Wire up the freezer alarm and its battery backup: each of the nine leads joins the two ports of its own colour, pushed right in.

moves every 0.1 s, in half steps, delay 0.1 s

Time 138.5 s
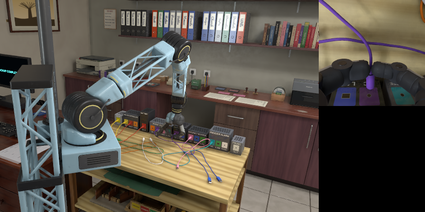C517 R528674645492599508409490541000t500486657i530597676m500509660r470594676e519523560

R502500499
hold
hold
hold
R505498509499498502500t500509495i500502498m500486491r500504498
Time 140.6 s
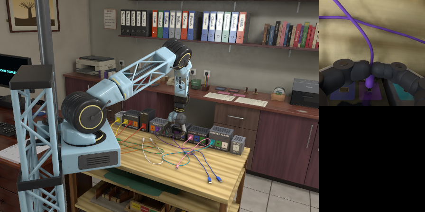C517 R530675650489599502408489538000t500487657i530595676m500509660r470595676e521531563

R511496534
hold
hold
R507496527
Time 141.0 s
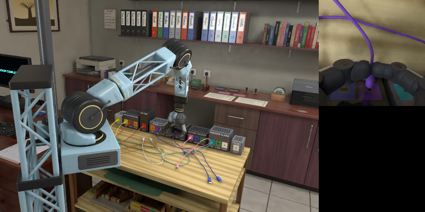C517 R530675650489599502408489538000t500487657i530595676m500509660r470595676e521531564

R505498517t500514491i500499501m500477485r500499501
R500498506t500511494m500481489
R497500497t500509495m500484491
R493500489t500508495m500486492
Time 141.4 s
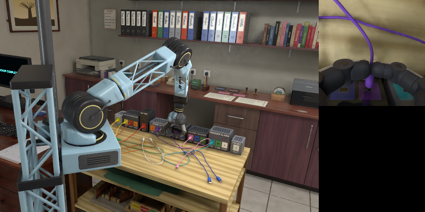C517 R530675650489599503408489537000t500487658i530594676m500508660r470595676e521529563

R491500482t500507496m500488494
R489498476502502499500t500505497m500493496
R492496477504504499500t500503498i500503499m500495497r500502499
R494496485505506496500i500505497m500495497r500505497
